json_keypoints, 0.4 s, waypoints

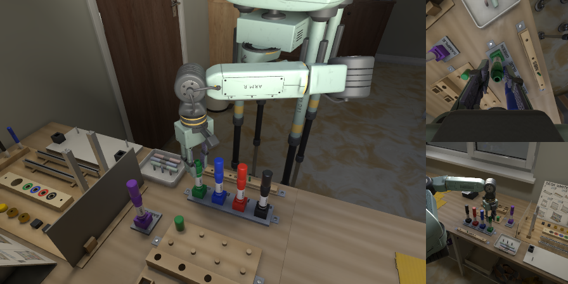R 629 22 870, 0 -1 -100, -95 30 0, 32. Base. Camera 1020 357 1355, -64 -46 -62, -57 82 -2
{"arm": {"points": [628.9, 23.1, 990.3, 653.8, 14.5, 870.4, 604.2, 30.4, 870.3]}, "base": [0.0, 0.0, 0.000]}

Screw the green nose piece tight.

{"arm": {"points": [629.0, 22.6, 990.4, 639.2, 23.9, 870.4, 619.2, 20.9, 870.4]}}
